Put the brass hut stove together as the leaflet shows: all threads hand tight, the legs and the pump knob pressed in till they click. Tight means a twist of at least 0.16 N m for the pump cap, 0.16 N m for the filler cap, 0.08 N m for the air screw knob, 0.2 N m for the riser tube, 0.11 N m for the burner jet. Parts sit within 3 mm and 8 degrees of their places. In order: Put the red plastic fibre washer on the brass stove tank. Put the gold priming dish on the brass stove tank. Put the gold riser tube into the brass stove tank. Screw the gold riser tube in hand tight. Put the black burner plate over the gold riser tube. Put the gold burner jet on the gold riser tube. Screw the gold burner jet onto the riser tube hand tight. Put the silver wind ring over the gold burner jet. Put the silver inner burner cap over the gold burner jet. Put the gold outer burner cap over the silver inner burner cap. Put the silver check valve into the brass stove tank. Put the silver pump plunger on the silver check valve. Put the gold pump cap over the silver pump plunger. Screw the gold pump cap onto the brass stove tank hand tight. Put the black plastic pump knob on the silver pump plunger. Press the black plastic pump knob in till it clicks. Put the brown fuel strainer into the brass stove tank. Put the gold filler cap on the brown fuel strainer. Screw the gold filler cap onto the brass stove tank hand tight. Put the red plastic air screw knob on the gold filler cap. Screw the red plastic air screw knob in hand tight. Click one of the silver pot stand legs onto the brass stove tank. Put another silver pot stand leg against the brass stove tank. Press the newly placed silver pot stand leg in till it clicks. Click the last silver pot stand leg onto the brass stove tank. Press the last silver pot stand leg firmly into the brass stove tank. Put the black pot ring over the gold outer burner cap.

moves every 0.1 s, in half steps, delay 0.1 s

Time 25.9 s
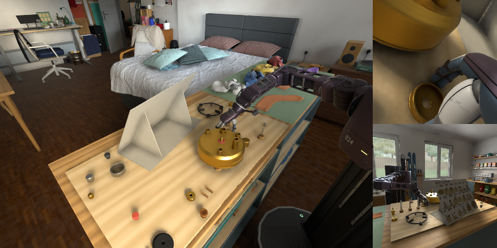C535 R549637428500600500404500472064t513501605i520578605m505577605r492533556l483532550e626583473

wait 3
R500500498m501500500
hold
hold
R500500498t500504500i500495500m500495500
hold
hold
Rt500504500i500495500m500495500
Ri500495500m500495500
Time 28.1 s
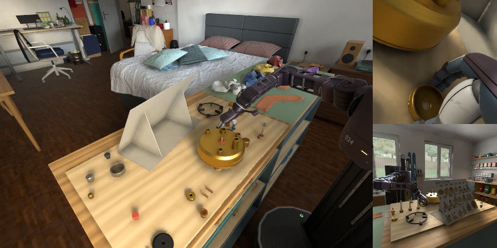C535 R549637428500600500404500473045t513508604i520565605m505565605r492533554l482532549e626583473

R500456498t501516499i499491499m500492499r500500498l501500498
R498428492500496500500r500500498e498476502
R496406482500492500500r500500498l501500498e488470498
R488398462502486500500r500500498l500500498e472478492
R480402444502478500500
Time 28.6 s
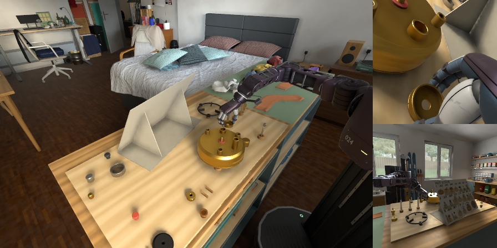C535 R548620425499600500405499469044t513508605i520564605m506564605r492533551l483533546e625579473

R472412426500472500500r500500498l500500498
R468424410500466500500
R464446398500460500500
R464468396500458500500
R468504406500464500500t500517498r500501499l500501499
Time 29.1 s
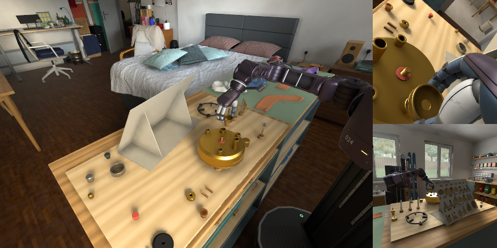C535 R539601403500600500419500442044t513508605i520564605m506564605r492533549l483533544e606575464

R474534422500470500500e450510456
R486548454500482500500
R496542484
R502526498t501516498m499492498r499501499l500501500
hold
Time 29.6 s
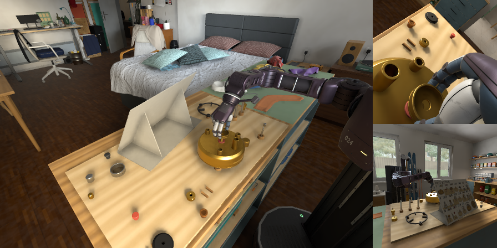C535 R534610390501600500430500428043t512508605i520564605m506564605r492534548l482534543e595578454

hold
hold
R500502496
R500506496
R500514496
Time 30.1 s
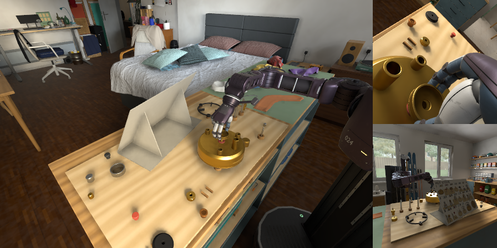C535 R534610390500600500430500428043t512508604i520564605m505564605r491535547l482534543e595579455

R502520496
R502524498
R502520498
R502510498
R502504498
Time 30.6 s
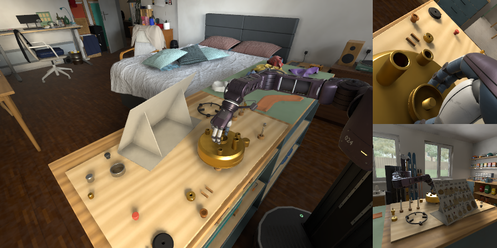C535 R534616390500600500430500428043t512508604i520564605m505564605r491535547l482534543e595581455

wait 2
Rt501508499i500496499m500496499r500501500
Rt500499500i500499500m500499500r500500499
Rt500498500i500502500m500502500r500499500
Rt500497500i500505500m500505500r500499500
Rt500495500i500510500m500511500r500500501l500500501
Rm500508500r500500503
R502498498t501500500i500505500r500500506l500499504
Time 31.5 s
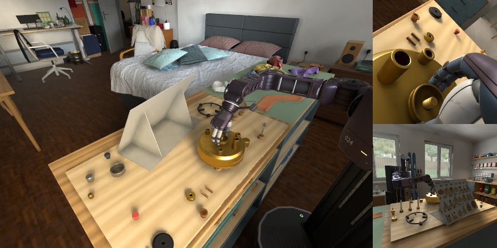C535 R534616390500600500430500428053t512504604i520570605m505570605r492534548l482534543e595582455

Ri500501500l500499503
R502486498r500499503
R502464498r500500502l501499502
R512450518500508500500t500501500r500500502l501499502
R532452556500524500500l501499502
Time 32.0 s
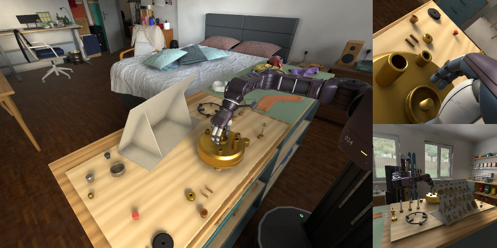C535 R534613390500600500430500428058t513504604i520574605m505574605r492534554l482533547e595580454

R538466564500526500500
R522484536500514500500l500500501
R506496506
hold
hold
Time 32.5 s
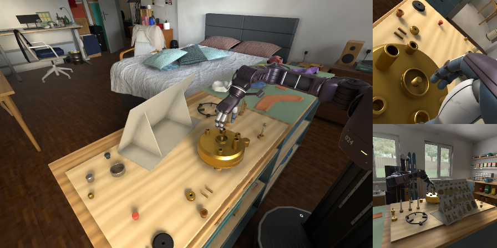C535 R540606400500600500421500439057t513504604i520574605m505574605r492534555l482532549e603577461

R526496548500520500500t500506500i500496500m501495500
R552494596500538500500
R566494618500546500500t500506500i500496500m500495500
R566498618500546500500t500504500i500495500m500496500
R562502612500546500500t500502500i500499500m500499500
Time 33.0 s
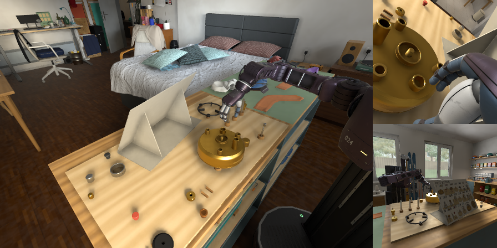C535 R548605416500600500409500458048t513509604i520571605m506569605r492534555l482532550e618576470

R560504612500546500500t500507500i500497500m500496499r500500499l500501500
R560506614500546498500t500502500i500499500m500498500r500500501
R562510616502546498500t500507499i500495499m500495499r500500499l500500499
R560512612502544498500t499498500i500499500m500501500r500500501l500500501
R562516614500546498500m500501500e594486494
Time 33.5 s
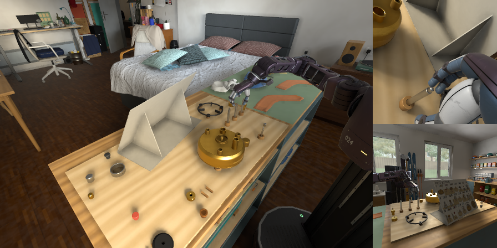C535 R565607447499600499400499499038t513515604i520566605m505565605r492534555l482533549e648573477

R560520614500546500500e590494490
R558526610502544500500t500498500
R554538604502542500500
R546546588502536498500
R530548554500524498500
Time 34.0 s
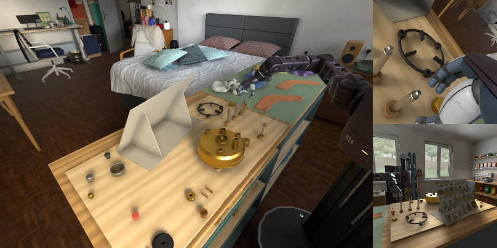C535 R581613477499600499408500539041t512513604i520566605m505566605r492534556l482533550e670570474

R512546522
R502528504502502500500
hold
hold
R498500498
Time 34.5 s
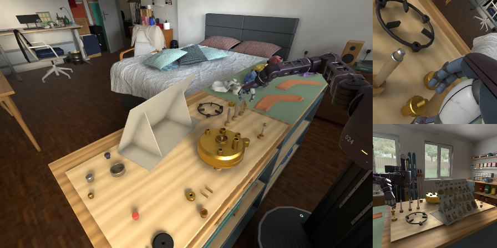C535 R585622485500600500413500549041t512512604i520566605m505566605r492534556l482533550e673569473

R498502498
R496516498
R494530498
R496538498
R498536498
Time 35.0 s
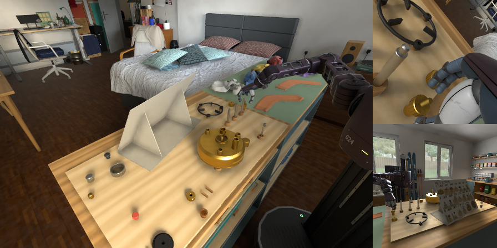C535 R585626485500600500413500549041t512512604i520566605m505566605r492534556l482533550e672569473

R500522498
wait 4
R498500498
hold
R498498498
R498498498
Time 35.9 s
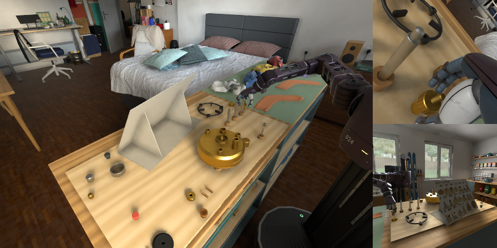C535 R585631485500600500413500549041t512512604i520566605m505566605r492534556l482533550e671570474

hold
hold
Rt500506500i500494500m500494500
Rt500512500i500488500m500488500
Rt500512500i500488500m500488500
Rt500502500i500498500m500499500
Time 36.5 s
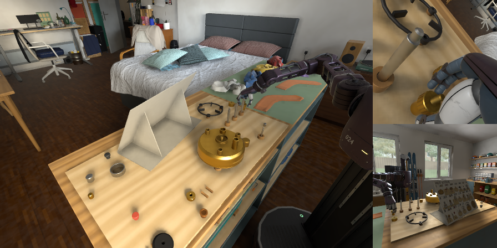C535 R584631485500600500413500549030t512517604i520561606m505560605r492534556l482533550e671570474

Rt501507498i500498499m500499499r500500498l500500499
Rt502516495i499495498m499495497l501500498
R498496498t502520493i499491496m499491496r500500497
R498476498t501517495i499490497l501500498
R496452496500498500500t501518494i499488496m500489496r500500498l500500498e506502498
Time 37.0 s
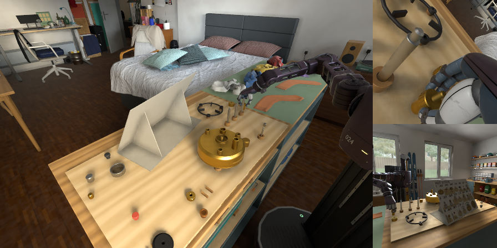C535 R584630485500600500413500549020t513524603i520557605m505557604r492534554l482533549e671570474

R474432486500486500500i498488497r500500498l500500498e490502502
R446420472500472500500t501519494m500490497r500500498l500500498e462506510
R420426456500456500500r500500498
R406436442500444500500r500500498l500501498
R404450428500436500500
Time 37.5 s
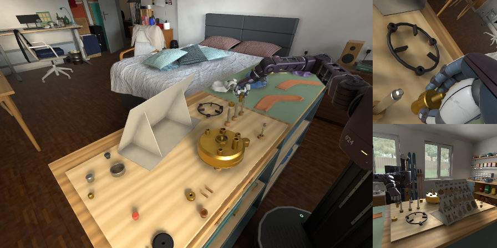C535 R574613480500600500405500531020t513523604i520555605m505555605r492534551l482533546e664571476

R406456416500432500500i499490497r500500498l500501498
R414464408502430502500
R422468400502428502500
R430472394500428502500r500501499l500501499
R438476388500428500500
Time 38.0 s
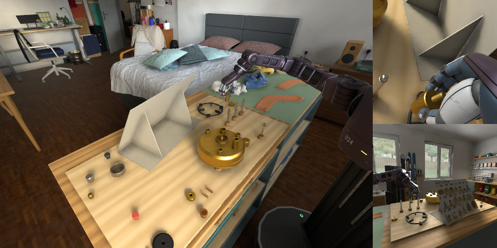C535 R552603461500600500403500476020t513523604i520555605m505555605r492534548l482534544e636574476

R446480382500430500500
R456482378500430500500
R466486374500430502500r500501499
R474490374500434502500
R484494372500436502500
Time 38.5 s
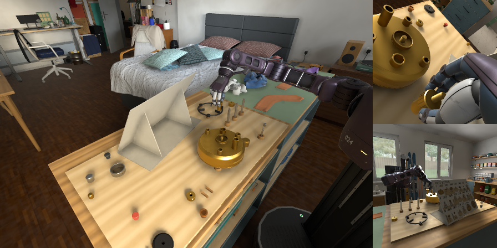C535 R536597427500600500444500417020t512523604i520555605m505555605r492535547l482535543e607576464

R492496372500438500500
R502504378500444500500e452424444
R508512390500452502500e462416446
R508524430500470502500e478456464
R506534468500486500500e488500484
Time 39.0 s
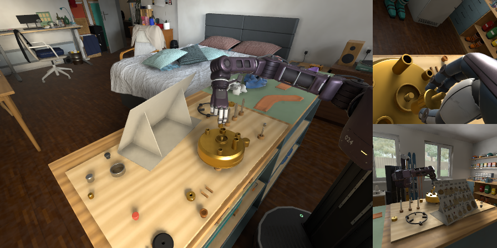C535 R534598395500600500495500400020t512523604i520555605m505555605r492535547l482535543e590563448

R504526492
hold
hold
hold
hold
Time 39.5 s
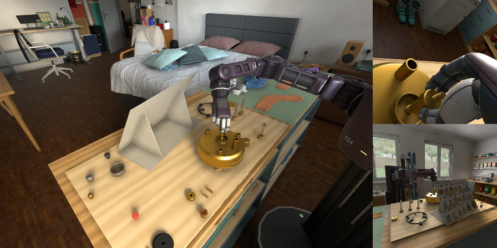C535 R534603390500600500501500400020t512523604i520555605m505555605r492535547l482535543e588563446

hold
hold
R504498500
hold
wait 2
R502502496
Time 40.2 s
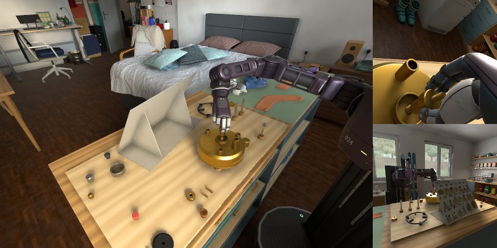C535 R534603391500600500501500400020t512523604i520555605m505555605r492535547l482535543e589563446

R504508496498500500500
R504516496
R504522498
R502516498
hold
